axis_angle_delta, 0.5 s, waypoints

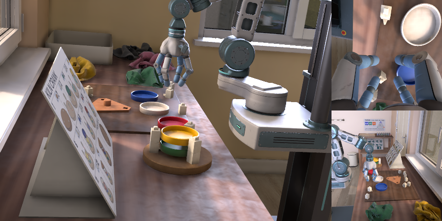R 373 -147 96, 0 1 -100, 83 -56 -1, 53, tips 0 -36 158, 38 0 158, 0 36 158, -37 0 158. Camera 650 1476 509, -15 -94 -31, -99 13 9

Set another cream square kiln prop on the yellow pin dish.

position: -0.6 -6.8 -1.9; rotation: -0.18 -0.67 -0.72 0.7; gripper: 5.1; thumb: 0.0 0.0 -0.1; index: -0.2 0.0 0.0; middle: 0.0 -0.3 0.0; ring: 0.2 0.0 0.0
